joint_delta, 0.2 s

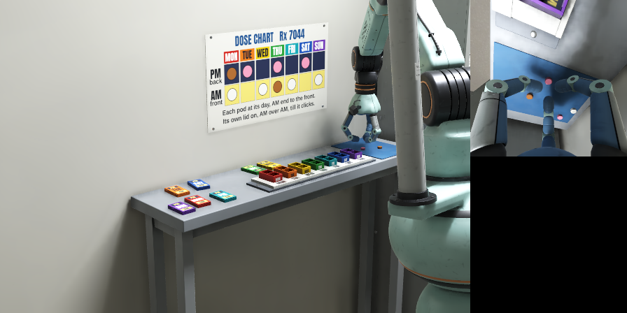R joints 31 41 89 5 44 -26, 462 -294 880, 0 0 -100, 99 -16 0, 23, tips 0 -19 132, 17 10 133, -17 10 132. Torso joints 280. Base. Camera -861 1261 1416, 75 -60 -28, -63 -78 -2

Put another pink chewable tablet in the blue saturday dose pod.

R499507508501480504501t500500500i500500500m500500500 B500500500
